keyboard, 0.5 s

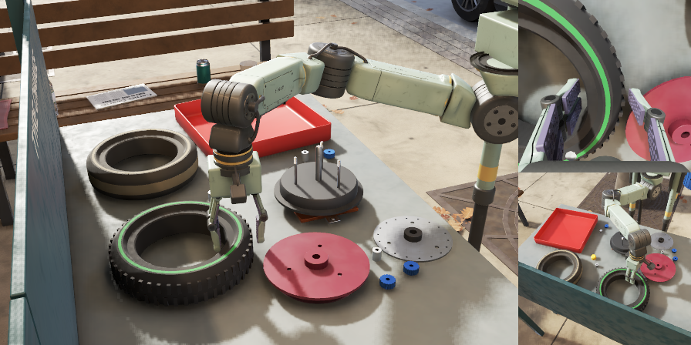R -58 616 874, 0 100 0, 99 0 12, 62. Camera 1547, -2 49 87, 100 4 0

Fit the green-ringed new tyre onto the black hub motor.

> f1 x40
